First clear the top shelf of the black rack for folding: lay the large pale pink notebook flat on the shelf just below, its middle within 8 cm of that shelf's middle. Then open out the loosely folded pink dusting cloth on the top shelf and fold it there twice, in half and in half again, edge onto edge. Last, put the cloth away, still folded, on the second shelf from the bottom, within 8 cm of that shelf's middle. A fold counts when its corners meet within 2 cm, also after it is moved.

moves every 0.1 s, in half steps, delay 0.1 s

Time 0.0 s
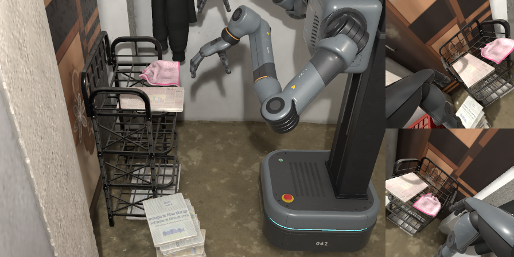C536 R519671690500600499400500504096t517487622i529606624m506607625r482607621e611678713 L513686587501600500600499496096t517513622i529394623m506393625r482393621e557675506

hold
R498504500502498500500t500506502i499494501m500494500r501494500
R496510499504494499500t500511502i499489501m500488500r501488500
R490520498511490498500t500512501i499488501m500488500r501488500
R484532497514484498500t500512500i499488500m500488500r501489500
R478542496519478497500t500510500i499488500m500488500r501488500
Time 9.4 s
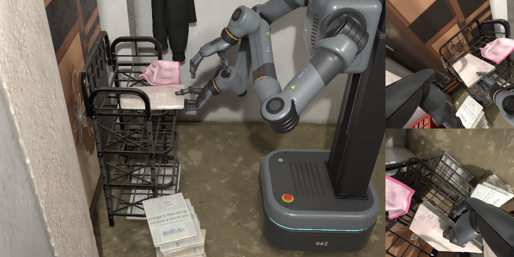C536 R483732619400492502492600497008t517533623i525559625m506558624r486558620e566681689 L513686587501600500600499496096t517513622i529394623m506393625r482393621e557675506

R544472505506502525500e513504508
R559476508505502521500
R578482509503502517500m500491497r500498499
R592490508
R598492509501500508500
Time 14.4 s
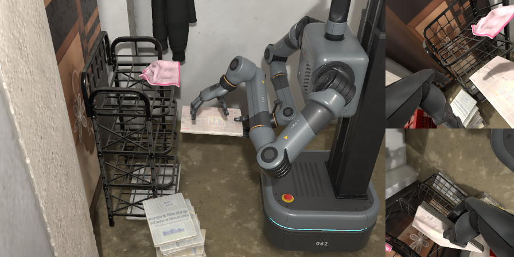C536 R541770627403475504475597501009t516533623i525558625m506559624r486559620e590729702 L513729587501600500600499496096t517513622i529394623m506393625r482393621e557719506

R431498535
R415500544499500504500
R407500545
R404500542e469464515
R403500534501500504500e464470506
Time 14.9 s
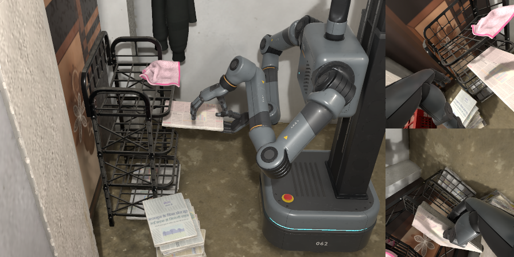C536 R520770637404473504473596501009t516533623i525558625m506559624r486559621e585721707 L513730587501600500600499496096t517513622i529394623m506393625r482393621e557719506

R402500526
R404500516499500504500
R405502508499500504500
R410504505
R422508503t506537481i498479491r500497499
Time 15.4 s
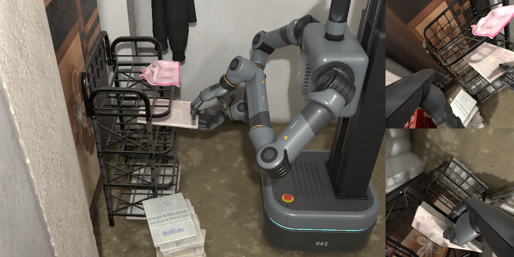C536 R494772642404471504471596501009t516533623i525558625m506559624r486559621e577717705 L513729587501600500600499496096t517513622i529394623m506393625r482393621e557719506

R442512504
R463518502
R482522501500500498500 L502498498
R496522499499500494500
R502520498499500492500
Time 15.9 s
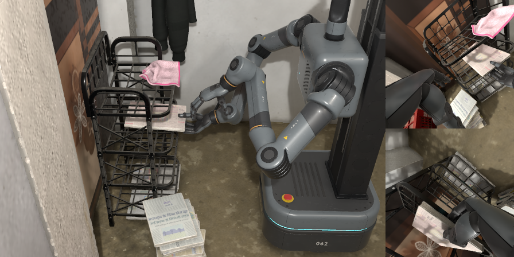C536 R482777642404473504473596501009t516533623i525558625m506559624r486559620e571719700 L513729587501600500600499496096t517513622i529394623m506393625r482393621e557719506

R502516498500500490500 L500500500
R502510500500498490500e493490503
R500504500499500492500
R500502500
R502500500500500500500
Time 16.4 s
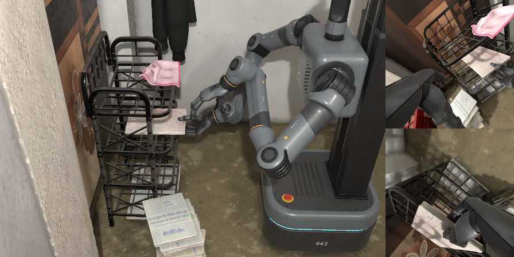C536 R483781642401484504484599501009t516533623i525558625m506559624r486559620e570717700 L513729587501600500600499496096t517513622i529394623m506393625r482393621e557719506

R502500500
hold
hold
R502502500500500498500t503522492i499488496m500496499r500499500
Rt500502500i500499500m500499500r500499500
Rt500499500i500501500m500501500r500501500
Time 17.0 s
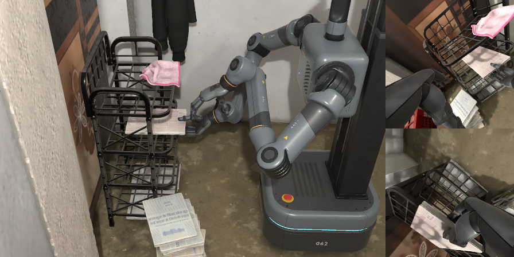C536 R483781642401485504485599500009t516532624i524558625m506559625r486559621e570717700 L513729587501600500600499496096t517513622i529394623m506393625r482393621e557719506

Ri500502500m500502500r500502500
R500500500500500502500t500500499i500502500m500503500r500503500
Rt500499499i500503500m500503500r500503500
Rt500494500i501508500m500507500r499508500
Rt501490500i501510500m500510500r499510500
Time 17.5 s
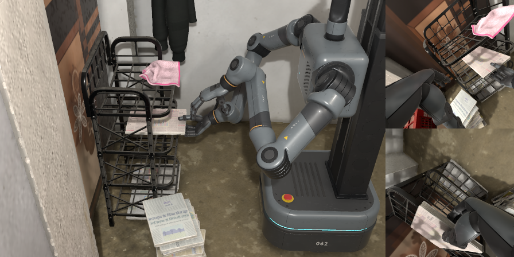C536 R483781642401484504484599500016t516529623i525562625m506562625r486562621e570717700 L513729587501600500600499496096t517513622i529394623m506393625r482393621e557719506

Rt501493500m500508500
Rt501497500m500504500
hold
Rt500501500
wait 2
R508498499500502500500t500499500i500501500m500501500r500501500 L502498502t500499500i500501500m500501500r500501500
R520498499 Lt500494502i499506501m500507500r501507500
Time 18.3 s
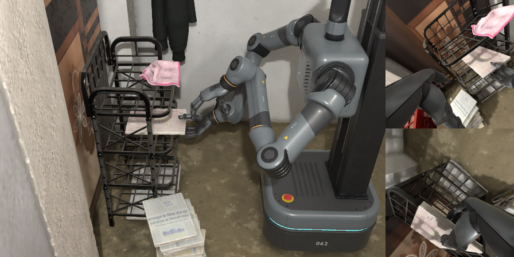C536 R483781642401484504484599500032t517522623i526571625m506571625r485571621e570717700 L513729587501600500600499496096t517513622i529394624m506393625r482393621e557719506

R539498498498504498500 L503496505500502502500t500489501i499511501m500512500r501512500
R551496499499508496500 L503494507502504502500t500486501i499514501m500512500r501512500
R558490504497512495500 L503494509502504502500t500487500i499512500m500512500r501512500
R558486514495516495500 L505494509501504504500t500489500i499511500m500512500r501512500
R548476530493522493500 L504492513503506507500t500488500i499511500m500512500r501512500
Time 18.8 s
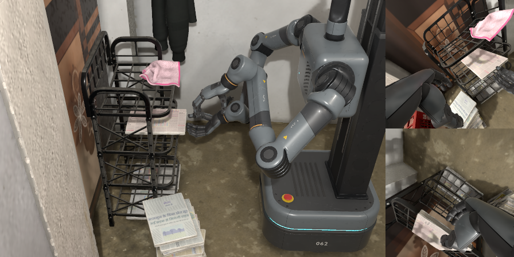C536 R495780643401488511488599499034t517522623i526572625m506572625r485572621e575718703 L513728588499600501600501494069t517496624i527411625m506409625r484410621e557719506

R535470543494528489500 L504492515505508507500t500487500i499512500m500512500r501512500
R523464553492532486500 L503494517505510507500t500494500i499506500m500507500r501507500
R519460558490534486500 L503494517503510509500t500492499i500504499m500502499r500505500
R516458562490534488500e510466526 L503494517503510509500t500501500i500502500m500502500
R516458562490534488500 L503494517505512509500t500497500i500503500m500504500r500503500
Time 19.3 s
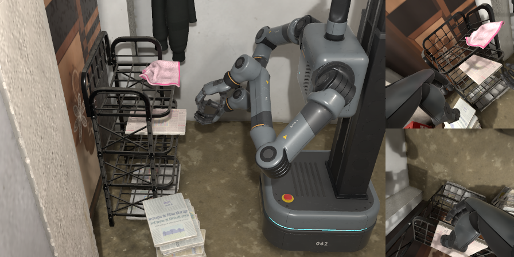C536 R504771657407501538499600494034t517522623i526572625m506572625r485572621e580714710 L514726593492600504599509486043t517482623i526424624m506422624r485423621e557719506

R514458561490534486500 L503494519505512509500t500490499i500506500m500504500
R514458561490534486500 L503494519505510509500t500499500i500501500m500501500
R511456557490534486500 L503494519505510509500t500494499i500504499m500503499
R508452548486532487500 L503494519505512509500t500504500i500498500m500501500
R501448531481530491500 L500496522505512509500
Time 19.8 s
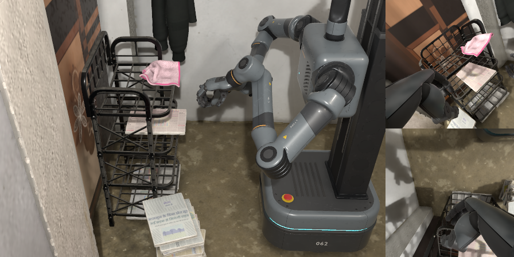C536 R508760674424517563509598483034t517522623i526572625m506572625r485572621e583704716 L514725598485598509596517476033t517477623i526429624m506426624r485426621e557719506

R496444513479528492500 L498498524504512511500
R488438498475524492500 L494498525506514511500
R484434487471522493500 L491500527506514511500
R483434483468522495500 L493500527506514511500
R482432485468522497500 L493500529506514513500
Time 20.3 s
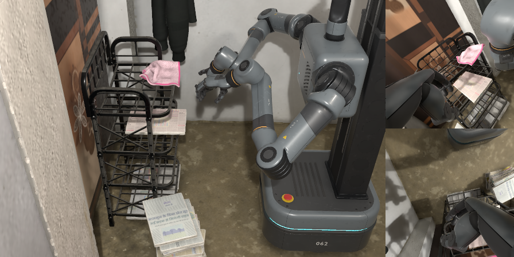C536 R506745675442538572510591459034t517522623i526572625m506572625r485572621e582696718 L513724605476596516590528466038t517481623i526426624m506426624r485426621e558720506

R484434485470522495500 L493500529506514513500
R482434485470522495500 L493500529506514511500e498496500
R476438486468522497500 L491500529506514511500
R471440489468520497500 L489500529506514511500
R461448491468518499500 L486504532504514511500
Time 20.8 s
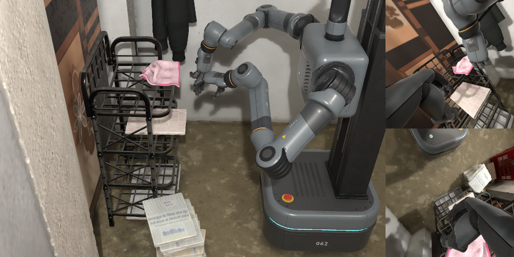C536 R501728671458561568502575434034t517522623i526572625m506572625r485572621e578690717 L510724613469592524581539457038t517481623i526426624m506426624r485426621e558720506

R450456494467516501500 L484504536504514511500
R440464498467514504500 L481506537505512509500
R431468500464512506500 L479508537507512509500
R429470502464512506500 L477506539506512511500
R431472502464512506500 L475508538504512511500
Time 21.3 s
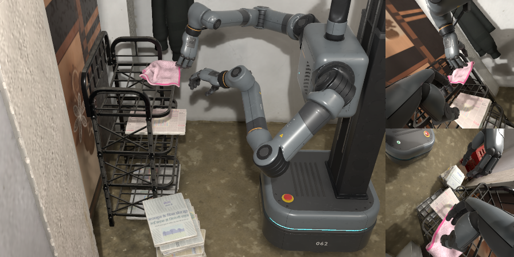C536 R486718669466579550491551414034t517522623i526572625m506572625r485572621e572690714 L505725623464587532571548449038t517481623i526426624m506426624r485426621e556721510

R429474500466512508500 L477508539505512509500
R429478500466512508500 L478508537505512509500
R426488495464512506500 L475510538505510509500
R424500491464512506500 L471512538505510509500
R421514485466512508500 L469512537505510507500
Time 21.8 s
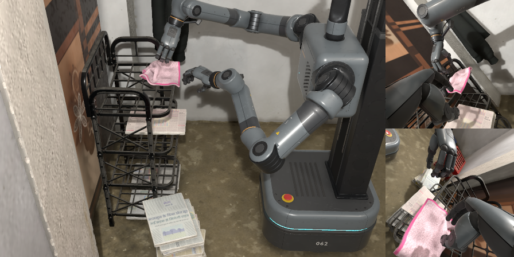C536 R466714668466590526479520404034t517522623i526572625m506572625r485572621e564693708 L498728634460583539562556445038t517481623i526426624m506426624r485426621e554723516

R422522483466512508500 L468512535505508507500e487498526
R430524482470510507500 L470514531503506507500e490498525
R440522484475510506500 L475512526501506504500e494502523
R457516489483506505500 L483508519502504502500e497504518
R471510493489504502500 L490504512502502502500
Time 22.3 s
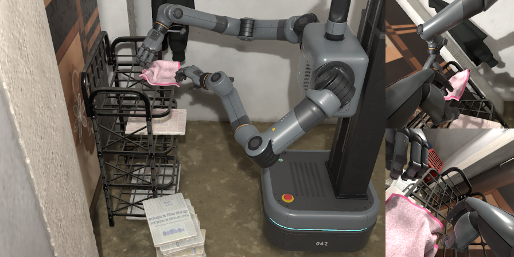C536 R448719662464593504469492405034t517522623i526572625m506572625r485572621e555697698 L490731642459580544555560442038t517481623i526426624m506426624r485426621e551723523

R487504496496502501500 L495502505502502502500
R496502497
hold
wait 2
R500504500 L497504504t500503500i500497500m500497500r500497500
R500510498 L492508509
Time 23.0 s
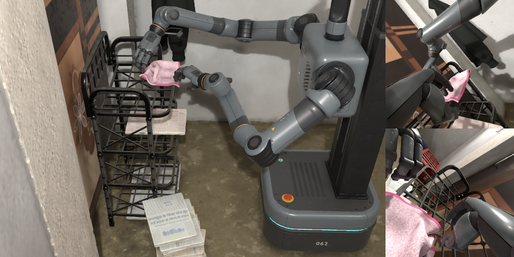C536 R445720661463593502468489406034t517522623i526572625m506572625r485572621e553697695 L489731644458579545553562442038t517481623i526426624m506426624r485426621e551723525

R499518494 L485514516
R497524491 L478518521
R495530493 L475520526
R497532493 L471520529
R497528493 L470516531
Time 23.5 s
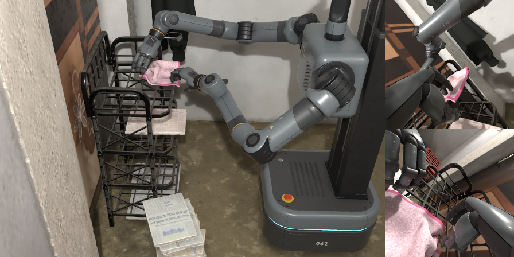C536 R445725660463593502468489406034t517522623i526572625m506572625r485572621e553699694 L484735648458579545553562442043t517483623i526423625m506423624r485423621e550724531

R498522498 L473508530
R500518500 L478502525
R502514502 L480500521
R500508502 L484500513
R500504500 L490502509
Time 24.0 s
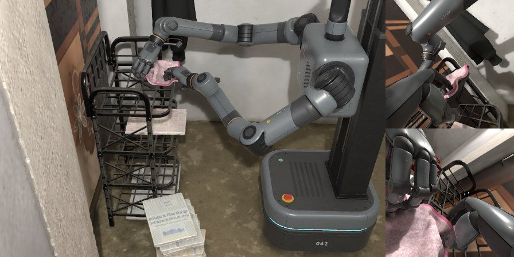C536 R444731659463593502468489406034t517522623i526572625m506572625r485572621e554702693 L477737655458579545553562442044t517483623i526423624m506423624r485423621e548724540

R500502498 L495500503
hold
hold
hold
Rt500503500i500495500m500497500r500498500 L504494501t500497500i500502500m500502500r500503500
Rt500505500i499493500m500495500r500496500 L506488501t500495500i500505500m500504500r500505500
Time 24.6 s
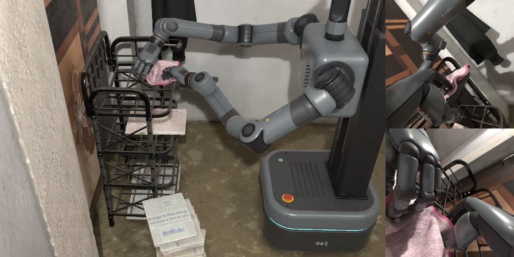C536 R444732659463593502468489406034t517521623i526572625m506572625r485572621e554702693 L476738656458579545553562442044t517483623i526423624m506423624r485423621e548723542

Rt500505500i499493500m500495500r500496500 L506482503m500504500r500505500
Rt500504500i499493499m500495500r500496500 L504482503t500496500i500504500m500504500r500505500
Rt500504500i499493499m500495500r500496500 L502490500i500504500m500504500r500505500
Rt500504500i499494500m500495500r500496500 L503500496t500497500i500504500m500504500r500505500
Rt500504500i500496500m500495500r500496500 L503504494i500504500m500504500r500505500
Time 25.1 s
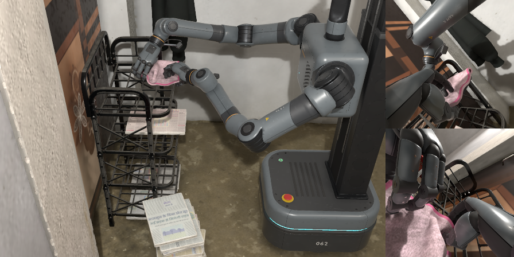C536 R444732659463593502468489406019t517527624i525561625m506565625r486567621e554702693 L477734657458579545553562442032t517478623i526429624m506429624r485430621e547722541

Rt500504500i500495500m500495500r500496500 L505504495t500497500i500504500m500504500r500505500
Rt500504500i499494500m500494500r500496500 L505504497t500497500i500504500m500504500r500505500
Rt500504500m500494500r500496500 L503504496t500497500i500504500m500504500r500505500
Rt500505500i499494500m500494500r500496500 L503504496t500497500i500504500m500504500r500505500
Rt500505500i499494499m500494500r500496500 L503504496t500497500i500504500m500504500r500505500
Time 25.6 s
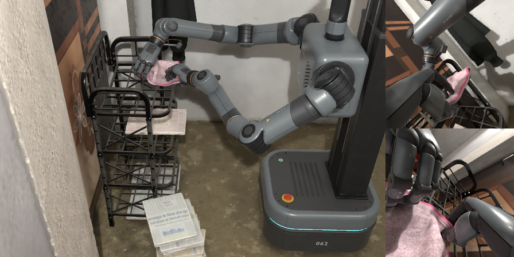C536 R444732659463593502468489406005t517533624i524554625m506556625r486560621e554702693 L478735656458579545553562442022t517474623i525435625m506435624r486438621e548723540

Rt500505500m500494500r500496500 L505502497t500497500i500505500m500504500r500506500
Rt500507499m500494499r500496500 L503504496t500496500i500505500m500505500r500506500
Rt501511497i499493498m500497498r501492500 Li499506500m500505500r501506500
Rt503525491i499485494m500493496r501492500 L500504498t500496501i499506500m500505500r501506500
Rt505537482i498477489m500489494 Lt500496500i499507499m500506499r501506500
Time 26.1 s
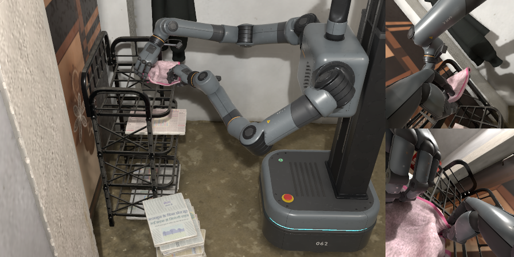C536 R444731659463593502468489406000t517534625i524552625m506550625r487554621e554702693 L479735655458578546553562442013t517469623i525440625m506440625r487446621e548724539

Rt505540479i498475487m500488493 Lt500495500i499508499m500507499
Lt500494500i499508499m500502499
Li499507499
R498502502 Lt500495500r500501499
Lt500493500i500504499
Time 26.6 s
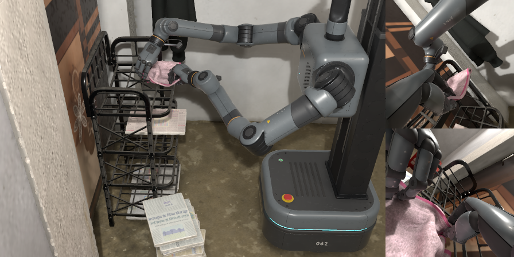C536 R444732659463593502468489406000t516536624i524552625m506550625r487548621e554702693 L479735655458578546553562442003t517464624i524447626m506442625r487451622e548724539

Lt500492499
Lt501489497i499509497m500504499
R500502500 Lt503475490i499518493m500508497
Lt505464481i498525488m500512495
R500498500 L498506500t506461479i498527487m500512495
R500494500 L498500500498500498500
R500486502498502502500 L500488502496502497500e481476495
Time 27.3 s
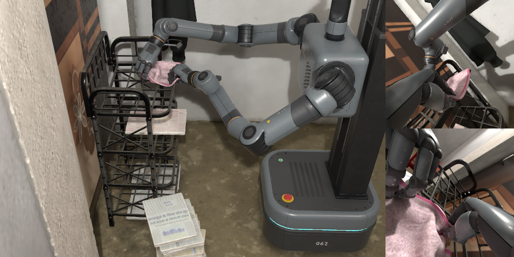C536 R444732660463593502468489406000t516536624i524552625m506550625r487548621e554702693 L479735655458578546553562442000t516460624i524447626m506444625r487451621e548723539

R499476504 L499474504496502497500e475464494
R501466508496502501500 L499456506496502497500e470456497
R500454510496502501500 L500444510495504495500
R500446514494502501500 L498434514
R497434520491500503500 L499426518495502495500
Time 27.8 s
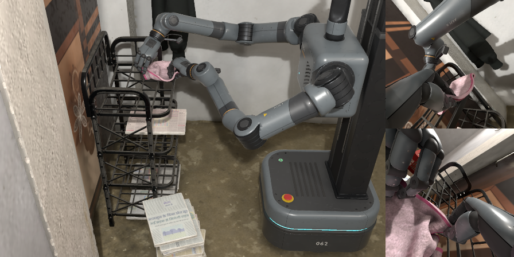C536 R444724661462592500466486407000t516536624i524552625m506550625r487548621e554700694 L479727656461581544553559439000t516460624i524447626m506445625r487452621e542714538

R496428526491498503500 L500420522495500495500
R495422528491496505500 L500414526494500497500
R493420529491496505500e488454500 L499414528494500497500
R491422529491496505500 L500414526497500495500
R491428527493496503500 L500422524497500495500
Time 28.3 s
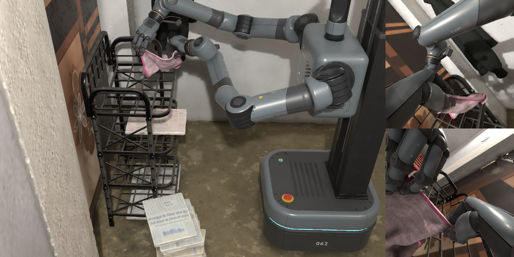C536 R442705667459591492469478408000t516536624i524552625m506550625r487548621e551691695 L478706662465584540555554436000t516460624i524447626m506445625r487452621e534697543

R492438523493498503500 L497434520496500497500e489442527
R493452517493498503500 L497446516496500499500e492450523
R494468513 L498464512498500500500e498470514
R497482506 L501480508m500510495
R498492502500500500500 L500492502
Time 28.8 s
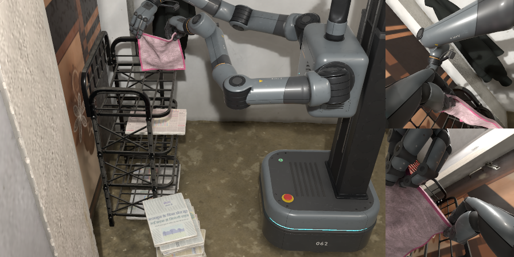C536 R440690673457589486472472408000t516537624i524552625m506550625r487548621e548681692 L478690668467586538556550434000t516460624i524447626m506445625r487452621e532684550

hold
hold
hold
hold
hold
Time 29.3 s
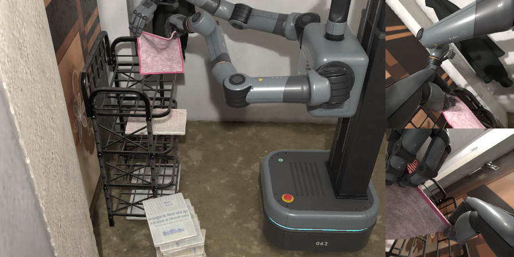C536 R440689673457589486472471408000t516537624i524552625m506550625r487548621e547679691 L478689668467586538556550434000t516460624i524447626m506445624r487452621e532683550

hold
hold
hold
hold
hold
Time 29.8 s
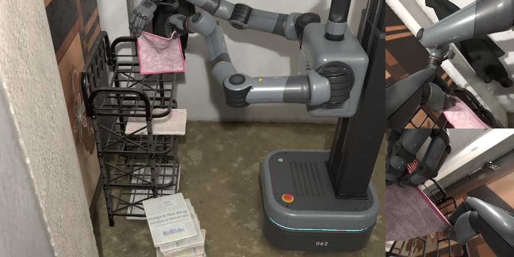C536 R440689673457589486472472408000t516537624i524552625m506550625r487548621e547680691 L478689668467586538556550434000t516460624i524447626m506445624r487452621e532683550

hold
hold
hold
hold
hold
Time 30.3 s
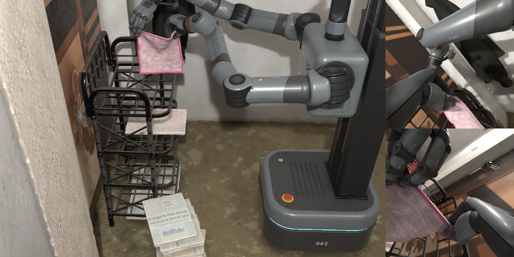C536 R440689673457589486472472408000t516537624i524552625m506550625r487548621e547680691 L478689668467586538556550434000t516460624i524447626m506445624r487452621e532683550

hold
hold
hold
hold
hold
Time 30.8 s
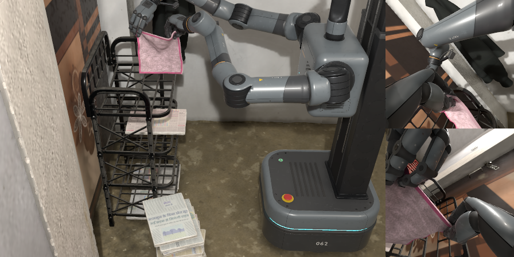C536 R440689673457589486472472408000t516537624i524552625m506550625r487548621e547680691 L478689668467586538556550434000t516460624i524447626m506445624r487452621e532683550

hold
hold
hold
hold
hold
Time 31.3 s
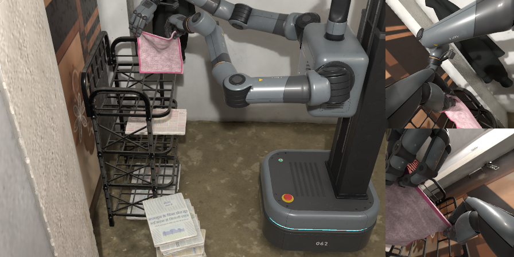C536 R440689673457589486472472408000t516537624i524552625m506550625r487548621e547680691 L478689668467586538556550434000t516460624i524447626m506445624r487452621e532683550

hold
hold
hold
hold
hold
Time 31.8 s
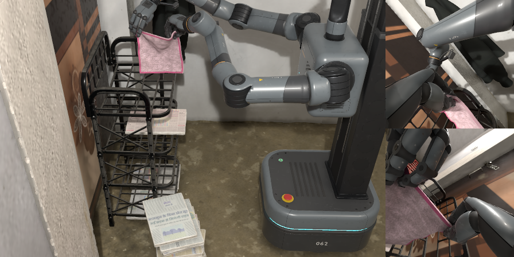C536 R440689673457589486472472408000t516537624i524552625m506550625r487548621e547680691 L478689668467586538556550434000t516460624i524447626m506445624r487452621e532683550

hold
hold
hold
hold
hold
